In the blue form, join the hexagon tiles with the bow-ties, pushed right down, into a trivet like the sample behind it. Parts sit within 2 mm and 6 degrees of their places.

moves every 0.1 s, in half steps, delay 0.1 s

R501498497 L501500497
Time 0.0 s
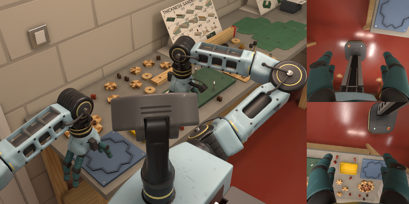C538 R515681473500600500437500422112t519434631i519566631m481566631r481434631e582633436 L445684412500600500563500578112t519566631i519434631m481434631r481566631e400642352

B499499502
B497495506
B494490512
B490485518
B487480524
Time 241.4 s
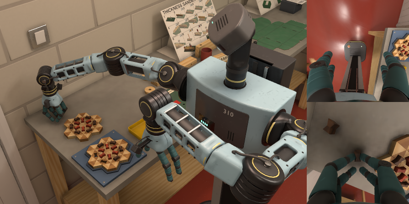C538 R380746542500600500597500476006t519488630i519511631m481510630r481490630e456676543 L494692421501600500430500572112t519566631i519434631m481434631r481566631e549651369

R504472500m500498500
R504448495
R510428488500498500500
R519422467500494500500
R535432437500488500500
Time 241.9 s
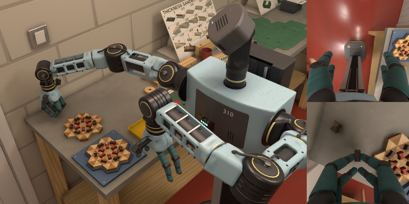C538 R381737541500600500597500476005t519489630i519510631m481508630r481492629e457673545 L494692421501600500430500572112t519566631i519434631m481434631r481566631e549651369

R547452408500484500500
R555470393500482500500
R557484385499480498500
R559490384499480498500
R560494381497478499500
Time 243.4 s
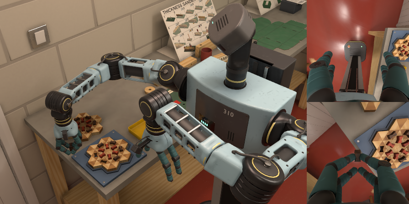C538 R413728472500600501598500519005t519489630i519510631m481508630r481492629e453679538 L494692421501600500430500572112t519566631i519434631m481434631r481566631e549651369

R529510447498490501500
R520506465
R511502483498496501500
hold
hold
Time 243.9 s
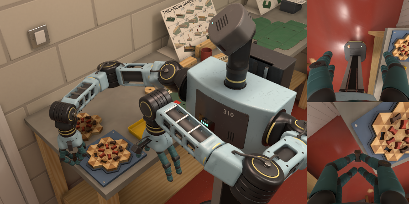C538 R418730462499600500597500525005t519489630i519510631m481508630r481492629e450684531 L494692421501600500430500572112t519566631i519434631m481434631r481566631e549651369

hold
B496500500
B483500500
B467500499
B457500499
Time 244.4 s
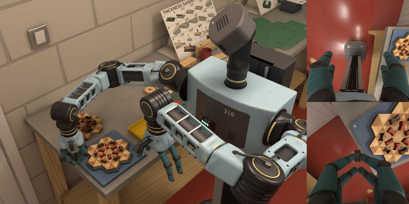C538 R421731466500600501597500525005t519489630i519510631m481508630r481492629e455683536 L498692425501600501430500572112t519566631i519434631m481434631r481566631e553651374

B457500499
B466500499
B483500499
hold
hold
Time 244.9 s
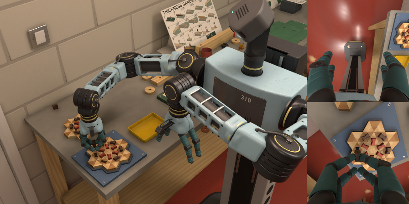C538 R433729478499600500597501525005t519489630i519510631m481508630r481492629e465684545 L510691437500600500430500572112t519566631i519434631m481434631r481566631e563651384

R497502495502500499500
hold
hold
hold
R502500499
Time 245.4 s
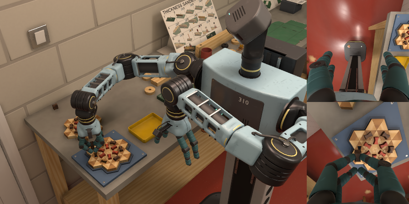C538 R432730477499600500597500525005t519489630i519510631m481508630r481492629e464684545 L509691436500600500430500572112t519566631i519434631m481434631r481566631e562651383

hold
hold
hold
hold
hold
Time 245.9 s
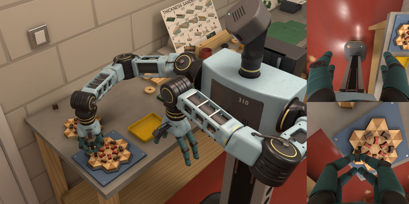C538 R432730477500600501597500525005t519489630i519510631m481508630r481492629e464684545 L508692435501600500430500572112t519566631i519434631m481434631r481566631e563651383

R506514499
R511528499
R511534499
R509526500
R504514500497500499500
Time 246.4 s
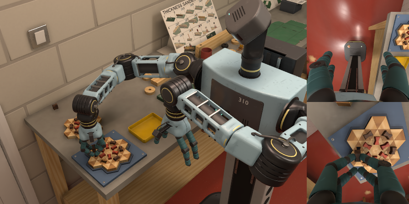C538 R433734477500600501597500525005t519489630i519510631m481508630r481492629e465685546 L508692435501600500430500572112t519566631i519434631m481434631r481566631e563651383

hold
hold
hold
hold
R505500502
R505502502503500501500
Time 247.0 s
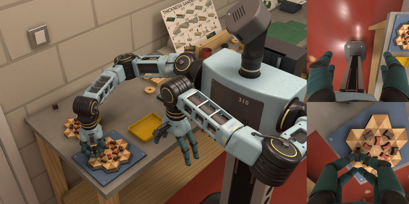C538 R433736476500600500597500525005t519489630i519510631m481508630r481492629e465685546 L508692435501600500430500572112t519566631i519434631m481434631r481566631e563651383

R505506502
R503510501
R503512501
R503512501
R503510501
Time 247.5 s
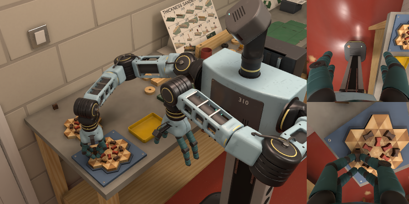C538 R433738477500600501597500525005t519489630i519510631m481508630r481492629e465685546 L508692435501600500430500572112t519566631i519434631m481434631r481566631e563651383

R503510501
R503508501
R503508501
R503508501
R503508501
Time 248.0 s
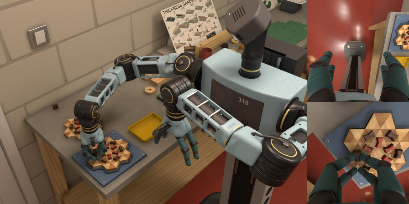C538 R433740477500600501597500525005t519489630i519510631m481508630r481492629e465686546 L508692435501600500430500572112t519566631i519434631m481434631r481566631e563651383

R504508498
R504508498
hold
hold
R503498501
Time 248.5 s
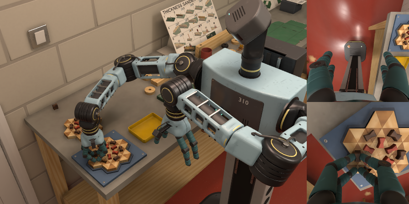C538 R434742477500600501597500525005t519489630i519510631m481508630r481492629e465686546 L508692435501600500430500572112t519566631i519434631m481434631r481566631e563651383

hold
hold
Ri500498500
Rt500501500i500499500
Rt500498500i500502500m500502500r500498500
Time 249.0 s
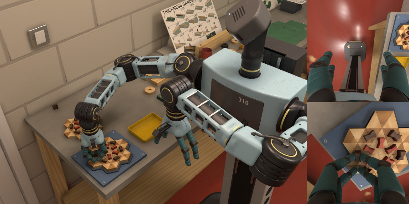C538 R434742477500600501597500525006t519489630i519511631m481508630r481492629e465686546 L508692435501600500430500572112t519566631i519434631m481434631r481566631e562651383

Rt500496500i500503499m500504500r500496500
hold
Ri500503500m500504500r500497500
Rm500504501r500497501
Rm500504501r500497501
Rr500497501
